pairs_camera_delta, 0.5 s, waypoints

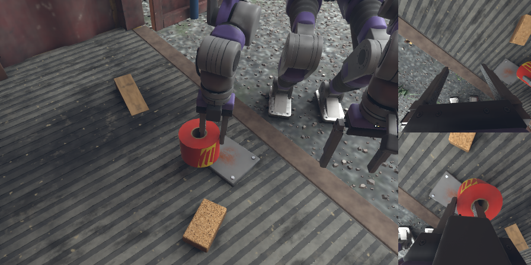R 34 14 765, -3 68 73, -99 -13 8, 37. L 291 61 592, 0 67 74, -99 -10 9, 80. Camera 691, 0 -67 -74

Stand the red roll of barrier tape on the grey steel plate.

R: position x=+67 y=+0 z=+11 rotation rx=+0.4 ry=+12.9 rz=+12.1 grip=-10 | L: position x=+0 y=+0 z=+0
